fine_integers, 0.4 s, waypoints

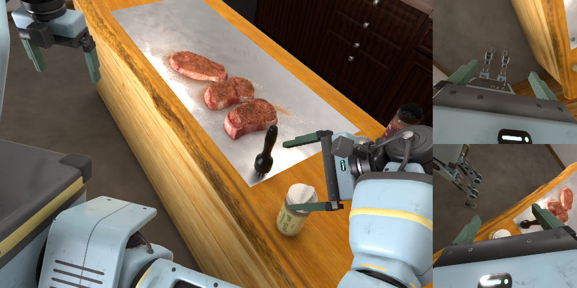R 292 -521 258, 13 72 -68, 84 28 46, 110. L 364 -38 342, 0 0 -100, 0 -100 0, 110. Camera -96 -426 743, 65 10 -75, 23 -97 7
29207,-52068,25767,-13518,-22756,-10893,11000,36353,-3758,34178,31406,1,5,11000

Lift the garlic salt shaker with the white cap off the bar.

29358,-57166,24767,-15783,-19629,-12642,11000,36370,-3781,34148,31415,-7,5,11000
